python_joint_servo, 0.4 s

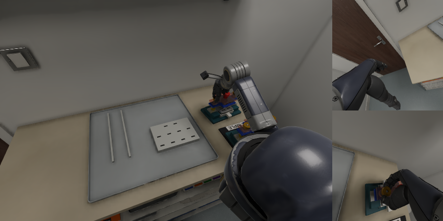R joints 84 57 -55 89 34 -85 26, 439 -577 127, 0 0 -100, 71 -70 0, 21, tips 15 29 124, 24 64 125, 6 66 125, -9 40 59, -21 39 53. L joints 94 89 -44 97 93 -99 4, 368 451 346, 0 0 -100, -100 0 0, 96, tips 15 12 123, 21 -106 124, 4 -106 125, -13 -107 122, -28 -104 102. Torso joints 597. Base. Head -34 44. Camera 100 -46 602, 59 -41 -70, -57 -83 0
right.servo_j([1.459, 0.994, -0.969, 1.553, 0.593, -1.478, 0.451])
right.gripper.move(0.021)
right.move_thumb(0.015, 0.029, 0.124)
right.move_index(0.024, 0.064, 0.125)
right.move_middle(0.006, 0.066, 0.125)
right.move_ring(-0.009, 0.040, 0.059)
right.move_little(-0.021, 0.039, 0.053)
left.servo_j([1.638, 1.562, -0.761, 1.698, 1.626, -1.732, 0.076])
left.gripper.move(0.096)
left.move_thumb(0.015, 0.012, 0.123)
left.move_index(0.021, -0.106, 0.124)
left.move_middle(0.004, -0.106, 0.125)
left.move_ring(-0.013, -0.107, 0.122)
left.move_little(-0.028, -0.104, 0.102)
torso.move(0.597)
base.move(0.000, 0.000, 0.000)
head.move(-0.601, 0.768)

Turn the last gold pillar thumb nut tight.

right.servo_j([1.177, 1.056, -0.948, 1.400, 0.201, -1.899, 1.288])
right.gripper.move(0.006)
right.move_thumb(0.016, 0.037, 0.122)
right.move_index(0.023, 0.061, 0.124)
right.move_middle(0.006, 0.061, 0.123)
right.move_ring(-0.010, 0.041, 0.057)
right.move_little(-0.021, 0.040, 0.052)
left.servo_j([1.640, 1.562, -0.758, 1.699, 1.628, -1.734, 0.076])
